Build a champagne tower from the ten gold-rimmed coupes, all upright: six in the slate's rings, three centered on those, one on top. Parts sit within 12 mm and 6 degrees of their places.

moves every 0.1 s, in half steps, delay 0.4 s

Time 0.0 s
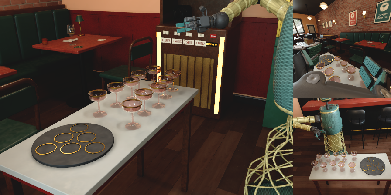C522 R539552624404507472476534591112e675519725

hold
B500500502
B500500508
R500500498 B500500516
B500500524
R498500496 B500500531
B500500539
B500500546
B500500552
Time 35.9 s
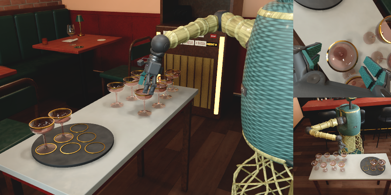C522 R492619574468594494482500598112e601550656

R498500498
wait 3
R500500500
R498506500
R498510500500500500495
R496510500
R496510500
R498510498
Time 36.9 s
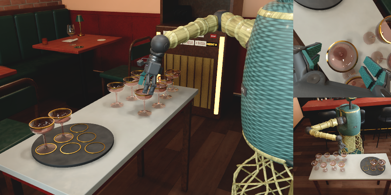C522 R492620574468594494481500598112e600550656

R500510498500500500492
R500510498
R498510498
R498510498
R498506498
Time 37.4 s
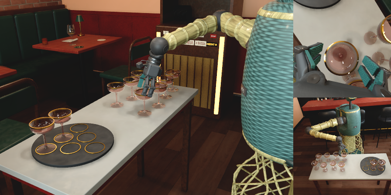C522 R491623574468594494481500598104e599550656

hold
hold
R500498498500500500487
hold
R500500500
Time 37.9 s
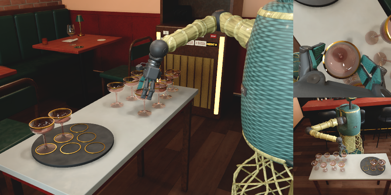C522 R490625574468594494481500598099e598550656

R500500500500500500494
hold
hold
R500488498
R498476496
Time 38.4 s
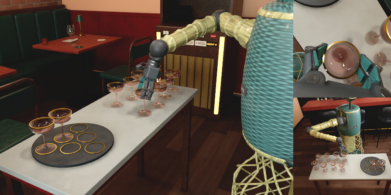C522 R490625574468594493481500598089e598550656

R489470485
R479470471
R460474452502502500500e423470486
R447478433502506500500
R436486421500514500500
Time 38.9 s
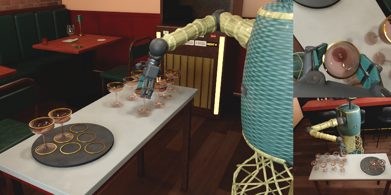C522 R490622574468594493482501598089e597548656

R432486415500522502500
R432488413500526502500
R430490413500530502500
R430492413500532502500e372470426
R430494413500534500500
